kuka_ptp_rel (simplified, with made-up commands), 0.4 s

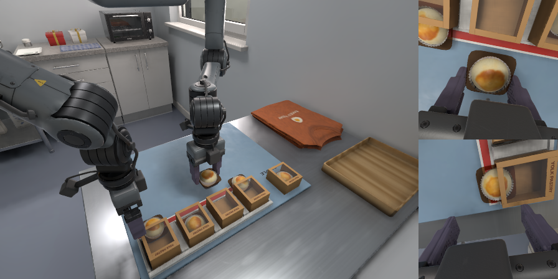R joints 72 37 -116 97 -54 -18 57, 397 -206 95, 0 0 -100, 100 0 0, 94. L joints 1 0 -39 92 14 -93 25, 365 16 86, 0 0 -100, 1 -100 0, 61. Torso joints 602. Base. Camera 735 -206 532, -68 43 -59, 52 85 1

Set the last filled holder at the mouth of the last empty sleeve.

L: PTP_REL {A1 -0.21, A2 -0.37, A3 0.52, A4 -1.76, A5 -0.20, A6 1.74, A7 -0.33}
L: GRIP(58.7)
